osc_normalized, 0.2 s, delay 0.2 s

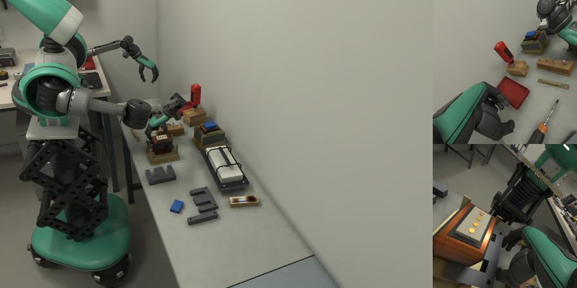R 409 -10 42, 0 1 -100, -100 2 0, 41, tips 14 19 124, 23 75 126, 6 74 125, -10 39 64, -21 39 59. L 406 320 193, 1 0 -100, -96 30 -1, 29, tips 15 -25 124, 21 -69 126, 4 -69 125, -12 -70 122, -28 -72 109. Base. Camera 262 -1344 1005, 26 76 -59, 96 -26 8

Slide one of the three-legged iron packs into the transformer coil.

[0.004, -0.033, -0.003, 0.000, 0.000, 0.000, 0.14, 0.000, 0.000, 0.000, 0.006, -0.005, -0.006, 0.000, 0.000, 0.000, 0.000, 0.000, 0.000, 0.000, 0.000, 0.000, 0.000, 0.000, 0.000, 0.000, 0.000, 0.000, 0.38, 0.000, 0.000, 0.000, 0.000, 0.000, 0.000, 0.000, 0.000, 0.000, 0.000, 0.000, 0.000, 0.000, 0.000, 0.000, 0.000, 0.000, 0.000]
